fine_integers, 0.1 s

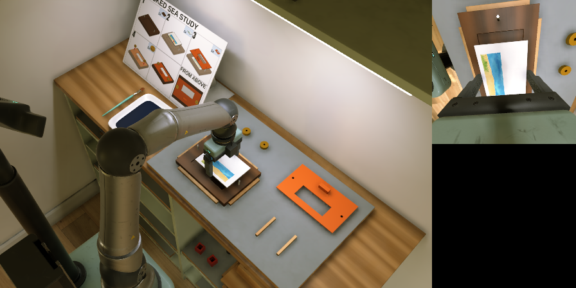R 456 66 82, 0 0 -100, 100 0 0, 99. Base. Camera -104 -497 1203, 42 44 -79, 73 -69 0
45620,6605,8193,22213,22215,46,9891,0,0,0

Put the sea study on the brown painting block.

45625,7702,7743,22210,22206,55,8892,2,-7,0
